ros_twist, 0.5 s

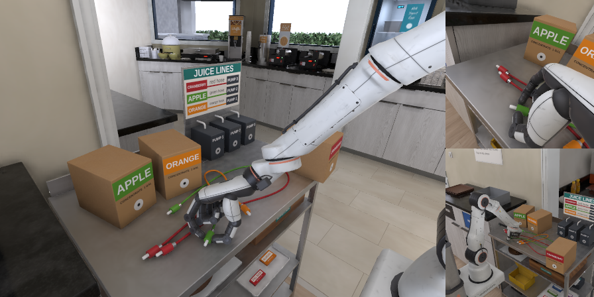R 523 195 5, -10 37 -92, 92 39 6, 8, tips 24 46 155, 25 86 157, 9 64 89, -14 61 79, -32 59 72. Base. Camera 172 521 504, 62 -66 -44, -72 -69 2

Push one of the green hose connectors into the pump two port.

twist: {linear: {x: 0.012, y: -0.021, z: -0.014}, angular: {x: 0.00, y: 0.00, z: -0.06}}
gripper: {position: 0.014}
thumb: {thumb_x: 0.000, thumb_y: -0.004, thumb_z: 0.000}
index: {index_x: -0.001, index_y: 0.006, index_z: 0.000}
middle: {middle_x: 0.000, middle_y: -0.004, middle_z: 0.028}
ring: {ring_x: 0.001, ring_y: -0.009, ring_z: 0.022}
little: {little_x: 0.002, little_y: -0.005, little_z: 0.013}
cmd_vel: {linear: {x: 0.000, y: 0.000}, angular: {z: 0.000}}
